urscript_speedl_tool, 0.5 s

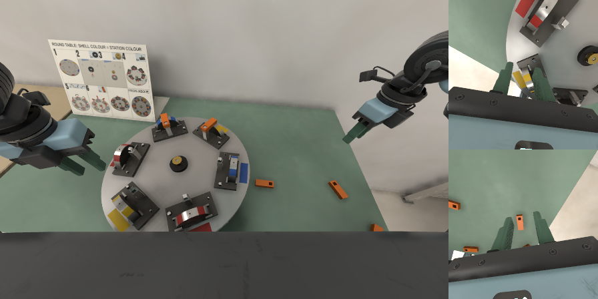R 372 324 283, 0 100 1, 90 0 43, 36. L -313 305 170, 0 100 1, 97 0 26, 36. Base. Head 0 54. Camera 1314, 0 81 59, 100 0 0

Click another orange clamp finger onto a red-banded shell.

speedl(in_tool([0.000, 0.000, 0.000, 0.00, 0.00, 0.00]), a=5) # right
rq_move(172) # right
speedl(in_tool([0.000, 0.000, 0.000, 0.00, 0.00, 0.00]), a=5) # left
rq_move(172) # left
set_base([-0.090, 0.107, -0.273])
set_head([0.00, 0.00])
